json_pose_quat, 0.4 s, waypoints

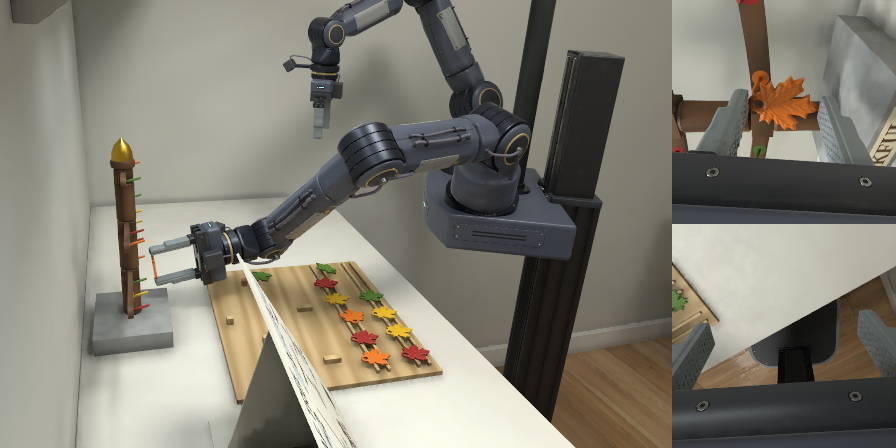R 446 3 286, 0 0 -100, 0 -100 0, 110. L 678 463 98, 81 57 -12, -11 -5 -99, 53. Base. Camera 252 1440 591, 9 -93 -36, -99 -12 6
{"right": {"position": [0.446, 0.003, 0.286], "rotation": [0.001, 1.000, 0.000, 0.000], "gripper": 0.110}, "left": {"position": [0.678, 0.463, 0.098], "rotation": [0.593, -0.659, 0.352, -0.300], "gripper": 0.053}, "base": [0.000, 0.000, 0.000]}

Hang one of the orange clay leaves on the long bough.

{"right": {"rotation": [0.000, 1.000, 0.000, 0.000]}, "left": {"position": [0.698, 0.473, 0.099], "rotation": [0.593, -0.660, 0.352, -0.300], "gripper": 0.047}, "base": [0.001, 0.000, 0.000]}
